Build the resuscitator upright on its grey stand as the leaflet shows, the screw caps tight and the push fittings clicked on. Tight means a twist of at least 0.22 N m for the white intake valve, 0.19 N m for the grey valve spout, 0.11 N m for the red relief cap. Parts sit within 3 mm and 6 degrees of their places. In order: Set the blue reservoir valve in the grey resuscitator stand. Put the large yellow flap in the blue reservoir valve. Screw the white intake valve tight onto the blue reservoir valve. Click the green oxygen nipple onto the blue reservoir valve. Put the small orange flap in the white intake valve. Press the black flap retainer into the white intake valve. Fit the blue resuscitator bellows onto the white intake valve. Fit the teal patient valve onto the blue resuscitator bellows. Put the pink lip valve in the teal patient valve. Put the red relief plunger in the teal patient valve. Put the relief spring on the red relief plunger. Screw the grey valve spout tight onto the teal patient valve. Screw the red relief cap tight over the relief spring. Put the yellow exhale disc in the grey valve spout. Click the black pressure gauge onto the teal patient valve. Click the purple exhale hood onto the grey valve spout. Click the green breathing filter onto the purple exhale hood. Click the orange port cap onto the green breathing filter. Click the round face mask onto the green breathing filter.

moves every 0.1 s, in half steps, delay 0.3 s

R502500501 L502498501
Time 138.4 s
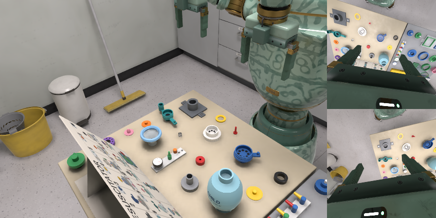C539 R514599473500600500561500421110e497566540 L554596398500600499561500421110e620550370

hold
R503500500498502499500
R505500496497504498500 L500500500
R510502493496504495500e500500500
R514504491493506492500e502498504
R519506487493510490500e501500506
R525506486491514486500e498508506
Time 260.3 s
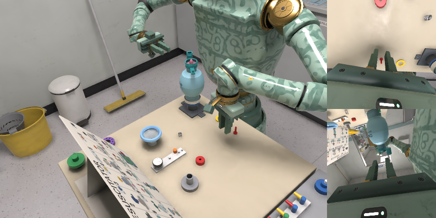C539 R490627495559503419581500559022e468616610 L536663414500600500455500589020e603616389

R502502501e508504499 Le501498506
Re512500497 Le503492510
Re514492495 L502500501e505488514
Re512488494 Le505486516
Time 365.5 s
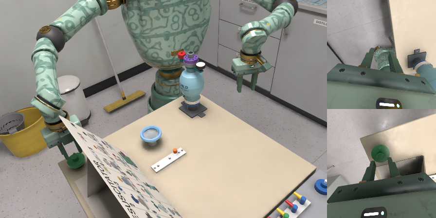C539 R407663399500600500583500555034e393592468 L563656459500600500401500485041e609602515

R496516505
R499528502
R500536500
R500526500
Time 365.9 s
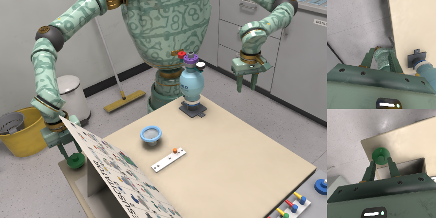C539 R406666401500600500583500555034e392592469 L563656459500600500401500485041e609602515

R500512500499500502465
R500502500
hold
hold
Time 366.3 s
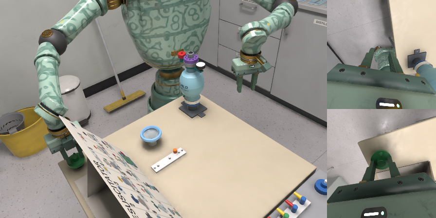C539 R406671401500600500583500555020e394595469 L563656459500600500401500485041e609602515

R499498502
R499492502
R500476503
R505434504
R509394504e474448506
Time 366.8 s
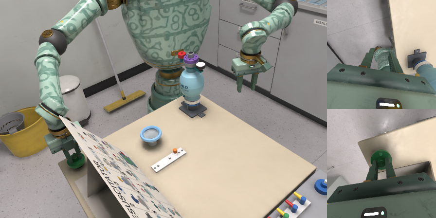C539 R406671401499600500583501555020e393595469 L563656459500600500401500485041e609602515

R510374507501498498500
R510372510
R513374509
R522380514
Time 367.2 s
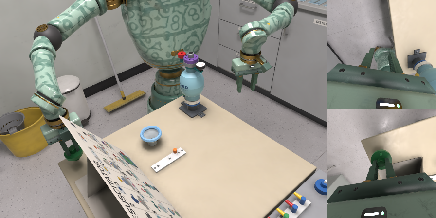C539 R407655401499600499583501555020e388586470 L563656459500600500401500485041e609602515

R549404528502496501500
R577432544502494501500
R599456555502494501500
R606468558501494498500
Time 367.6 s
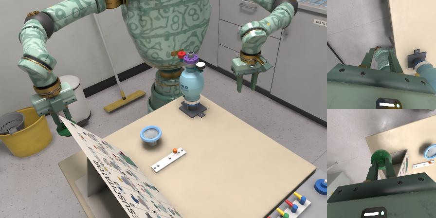C539 R411629404500600499583500556020e386577471 L563656459500600500401500485041e609602515

R610470560501494498500
R610470560503494500500
R611470561503494500500
R610470560501494498500
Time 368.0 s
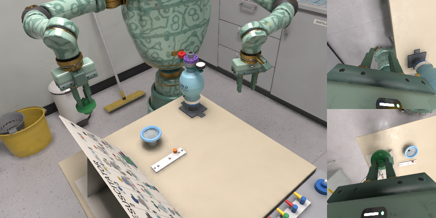C539 R432620415500600499580501560020e388573470 L563656459500600500401500485041e609602515

R610470560501494498500
R610470560503492500500
R611470561502492501500
R610470560500494500500
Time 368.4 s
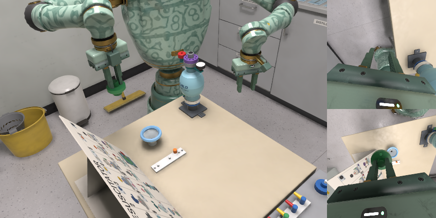C539 R455614427500600499578501563020e397568464 L563656459500600500401500485041e609602515

R610470560501494498500
R608470559501494498500
R606470558500494500500
R608472559500494500500
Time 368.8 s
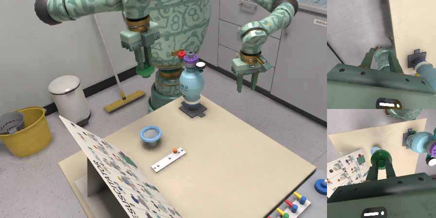C539 R482607441499600500574501567020e413560457 L563656459500600500401500485041e609602515

R602480557501494498500
R594488551500494497500
R571504539e568502498
R547516527501498498500
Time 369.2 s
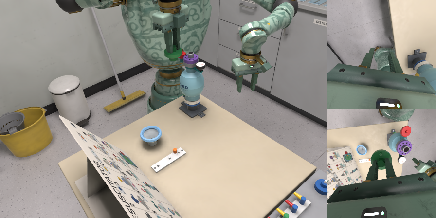C539 R503602451499600500571501570020e434552455 L564656459500600500401500485041e609602515

R525514513501498498500
hold
hold
hold
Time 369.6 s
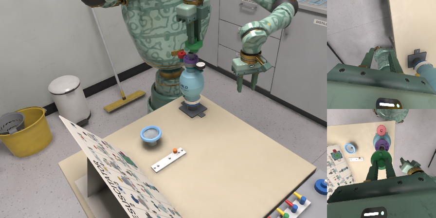C539 R516603459499600500569500572020e445553455 L564656459500600500401500485041e609602515

hold
hold
R496498502
hold
hold
